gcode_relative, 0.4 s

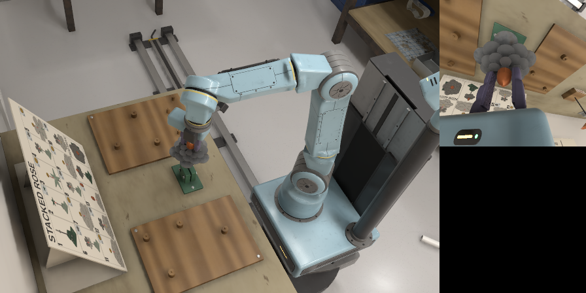R 429 -90 157, -1 1 -100, -58 81 1, 30. Camera 799 595 1166, -34 -52 -79, -90 41 11

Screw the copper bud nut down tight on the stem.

G91 G1 X-4.7 Y-7.6 Z0.4 A0.5 B-0.1 C40.3 S29.6
